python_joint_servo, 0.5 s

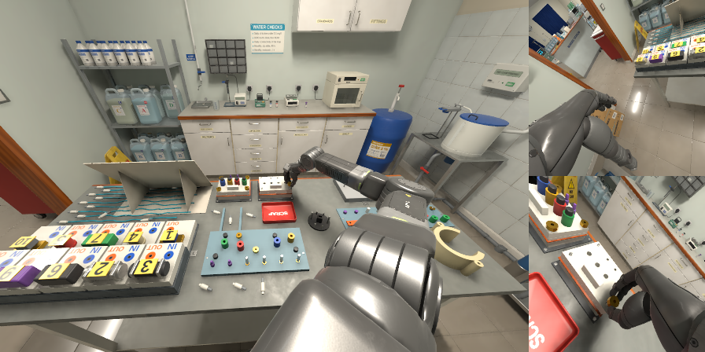R joints -18 72 16 84 64 -50 16, 391 -637 93, 0 0 -100, 92 -38 0, 15, tips 15 31 124, 24 63 126, 6 61 126, -10 43 56, -22 42 51. L joints 66 105 -19 100 105 -98 4, 259 522 486, 0 0 -100, -100 0 0, 96, tips 15 12 123, 21 -106 124, 4 -106 125, -13 -107 122, -28 -104 102. Torso joints 384. Base. Head -48 38. Camera 47 -65 639, 53 -59 -61, -75 -67 0
right.servo_j([-0.318, 1.256, 0.284, 1.470, 1.111, -0.868, 0.277])
right.gripper.move(0.015)
right.move_thumb(0.015, 0.031, 0.124)
right.move_index(0.024, 0.063, 0.126)
right.move_middle(0.006, 0.061, 0.126)
right.move_ring(-0.010, 0.043, 0.056)
right.move_little(-0.022, 0.042, 0.051)
left.servo_j([1.146, 1.840, -0.337, 1.740, 1.836, -1.706, 0.078])
left.gripper.move(0.096)
left.move_thumb(0.015, 0.012, 0.123)
left.move_index(0.021, -0.106, 0.124)
left.move_middle(0.004, -0.106, 0.125)
left.move_ring(-0.013, -0.107, 0.122)
left.move_little(-0.028, -0.104, 0.102)
torso.move(0.384)
base.move(0.000, 0.000, 0.000)
head.move(-0.841, 0.655)

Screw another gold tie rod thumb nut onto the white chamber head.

right.servo_j([-0.305, 1.248, 0.262, 1.462, 1.104, -0.855, 0.276])
right.gripper.move(0.000)
right.move_thumb(0.015, 0.043, 0.121)
right.move_index(0.023, 0.056, 0.123)
right.move_middle(0.005, 0.054, 0.123)
